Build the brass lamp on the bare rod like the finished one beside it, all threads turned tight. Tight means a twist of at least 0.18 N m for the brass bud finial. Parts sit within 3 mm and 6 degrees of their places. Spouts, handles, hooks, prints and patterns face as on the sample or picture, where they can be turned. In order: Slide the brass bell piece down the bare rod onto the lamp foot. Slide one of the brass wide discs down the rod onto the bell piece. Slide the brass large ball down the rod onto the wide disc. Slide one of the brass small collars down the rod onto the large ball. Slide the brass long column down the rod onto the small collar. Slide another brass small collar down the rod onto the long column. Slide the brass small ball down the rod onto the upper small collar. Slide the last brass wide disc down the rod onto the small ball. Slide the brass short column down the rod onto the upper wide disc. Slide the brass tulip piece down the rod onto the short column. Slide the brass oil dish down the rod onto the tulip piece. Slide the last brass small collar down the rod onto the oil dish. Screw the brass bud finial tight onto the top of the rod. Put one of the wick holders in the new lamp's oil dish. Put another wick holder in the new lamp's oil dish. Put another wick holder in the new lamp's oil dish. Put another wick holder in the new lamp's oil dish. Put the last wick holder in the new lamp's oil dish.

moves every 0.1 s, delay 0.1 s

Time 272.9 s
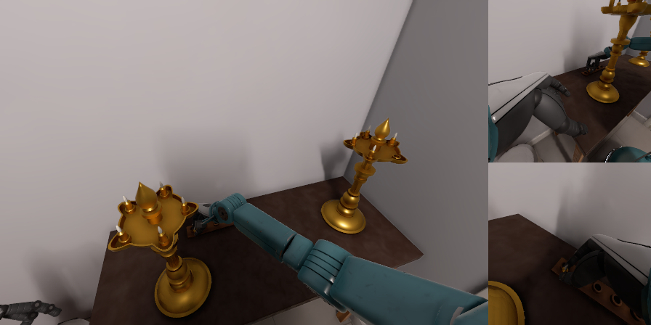C538 R458651350463591481454500589001t515533624i516555625m507544566e539596289 L401622272567574502504499400048t515496625i515410626m506456574e386582178 E482538

R501489500
R506486501500502500500
R513485503500504500500m500501498
R522479504500505500500
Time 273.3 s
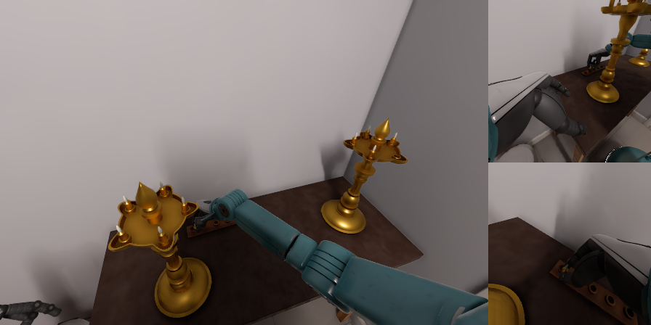C538 R461646351462591482456500590002t515533624i516555625m507544563e543597288 L401622272567574502504499400048t515496625i515410626m506456574e386582178 E482538

R528472505500507501500e528505500
R533468504499508500500e534502502
R536465503499508500500e534501502
R538465501500508500500e532501500
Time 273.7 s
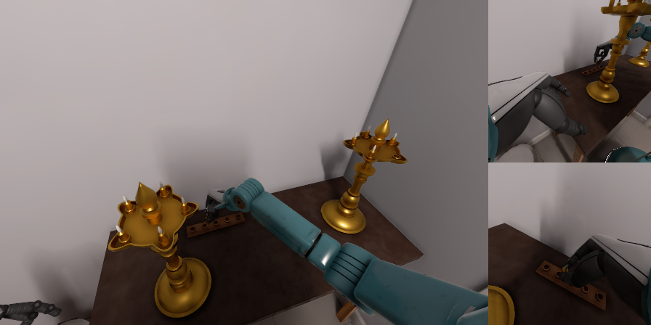C538 R474632353460591486467500594002t515533624i516555625m507545562e556599288 L401622272567574502504499400048t515496625i515410626m506456574e386582178 E482538

R539464500500508500500
R539464499499507500500
R539465499499507500500
R540466498500507500500
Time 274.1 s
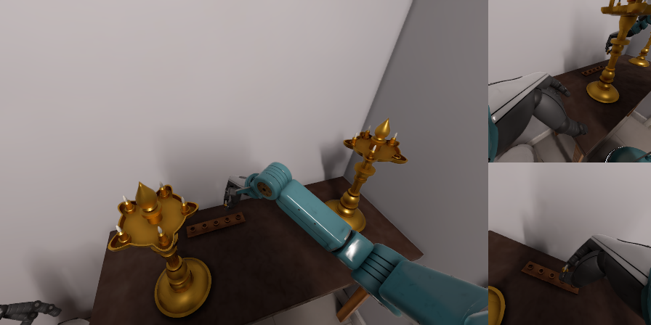C538 R491617352459591491478500597002t515533624i516555625m507545562e569598288 L401622272567574502504499400048t515496625i515410626m506456574e386582178 E482538

R540466497500507500500
R540466496499507500500
R541467495499508500500
R542467495500508500500
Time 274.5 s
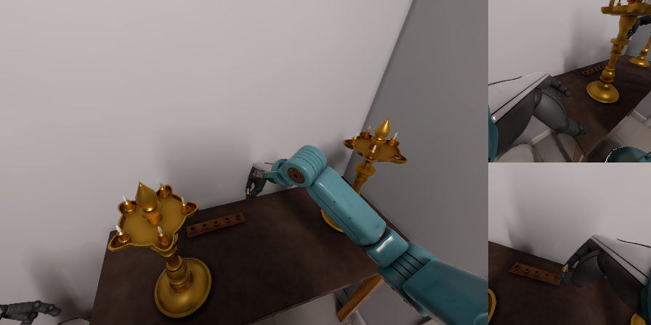C538 R508603351458590495489500599002t515533624i516555625m507545562e580595287 L401622272567574502504499400048t515496625i515410626m506456574e386582178 E482538

R542467495500508500500
R542468494499508499500e530482500
R542469494499508499500e532480499
R543470494500508500500
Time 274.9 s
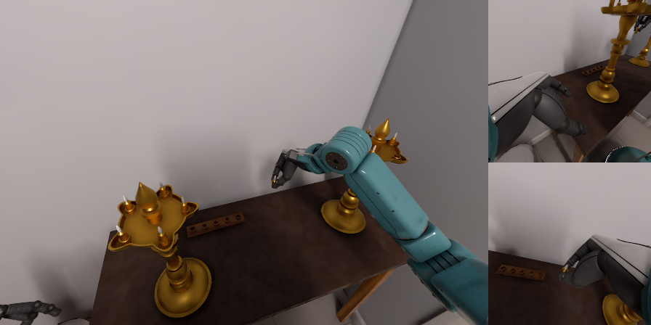C538 R526589348458591501501500600002t515533624i516555625m507545562e593588286 L401622272567574502504499400048t515496625i515410626m506456574e386582178 E482538

R544472494499509500500
R544472494499509500500
R545473494500510500500
R546475494500511500500
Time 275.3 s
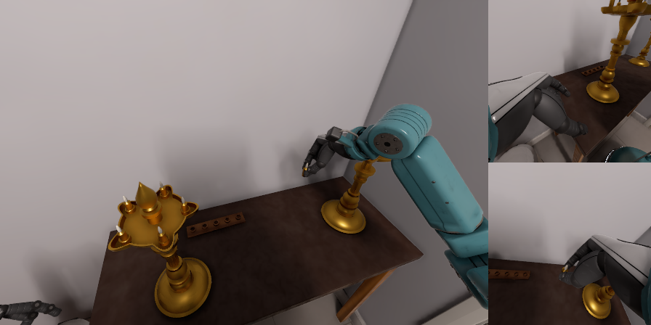C538 R545577345458590506515500599002t515533624i516555625m507545562e604582282 L401622272567574502504499400048t515496625i515410626m506456574e386582178 E482538

R547476495500512500500
R547478497499512499500e526480486
R548480498499513499500e524480485
R550483500500515500500e521483483
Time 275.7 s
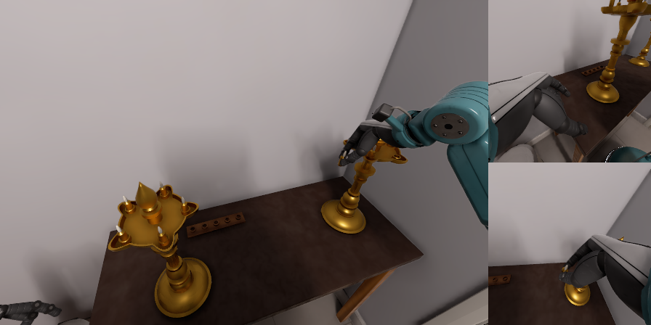C538 R565568344460591513532500595002t515533624i516555625m507545562e613575276 L401622272567574502504499400048t515496625i515410626m506456574e386582178 E482538

R550487502500517500500i501491497e517487483
R549493506500518499500e511492488
R547497510500518499500
R544504514500518500500
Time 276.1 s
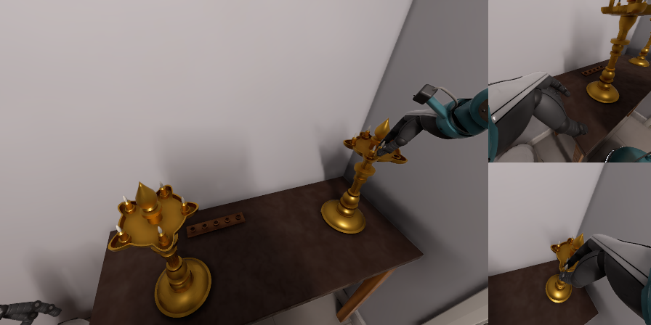C538 R586564346464590523555500583002t515534624i516556626m507545562e618572271 L401622272567574502504499400048t515496625i515410626m506456574e386582178 E482538

R540508517500518500500
R533511518500516499500
R525511517500513499500
R517510514500510499500
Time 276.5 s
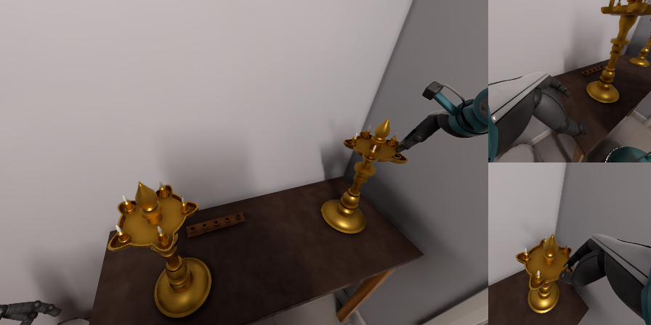C538 R601568354470591530573501569002t515534624i516556626m507545562e618572270 L401622272567574502504499400048t515496625i515410626m506456574e386582178 E482538

R511508510500507499500
R505504505
hold
R500500500501500500500
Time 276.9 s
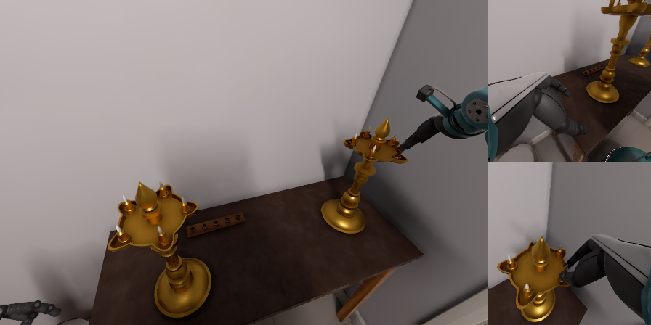C538 R604570356473591532577500564002t515534624i516556626m507545562e618571271 L401622272567574502504499400048t515496625i515410626m506456574e386582178 E482538

hold
hold
hold
R499503500
R499505500
